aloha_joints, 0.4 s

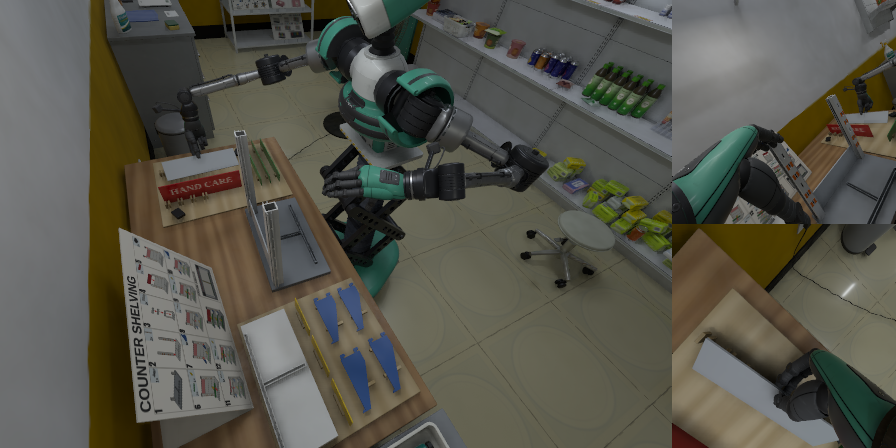R joints 61 41 -55 44 80 -79 80, 580 -344 788, -3 78 -62, 8 -62 -78, 0, tips 15 40 124, 24 54 125, 6 54 125, -10 40 59, -21 40 54. L joints 114 138 -94 136 135 -55 -41, 303 346 1097, 35 -40 -85, -75 43 -51, 96, tips 15 12 123, 21 -106 124, 4 -106 125, -13 -107 122, -28 -104 102. Torso joints 265. Base. Camera 599 776 1582, -35 -56 -75, -89 44 9
[1.998, 2.416, -1.641, 2.370, 2.348, -0.962, -0.720, 1.00, 0.015, 0.012, 0.123, 0.021, -0.106, 0.124, 0.004, -0.106, 0.125, -0.013, -0.107, 0.122, -0.028, -0.104, 0.102, 1.071, 0.711, -0.952, 0.764, 1.388, -1.379, 1.398, 0.00, 0.015, 0.040, 0.124, 0.024, 0.054, 0.125, 0.006, 0.054, 0.125, -0.010, 0.040, 0.059, -0.021, 0.040, 0.054, 0.265, 0.000, 0.000, 0.000]

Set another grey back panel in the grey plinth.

[1.999, 2.416, -1.642, 2.367, 2.349, -0.963, -0.722, 1.00, 0.015, 0.012, 0.123, 0.021, -0.106, 0.124, 0.004, -0.106, 0.125, -0.013, -0.107, 0.122, -0.028, -0.104, 0.102, 1.148, 0.763, -0.921, 0.808, 1.382, -1.480, 1.383, 0.00, 0.017, 0.060, 0.116, 0.022, 0.046, 0.122, 0.005, 0.044, 0.120, -0.010, 0.041, 0.056, -0.021, 0.041, 0.051, 0.265, 0.000, 0.000, 0.000]
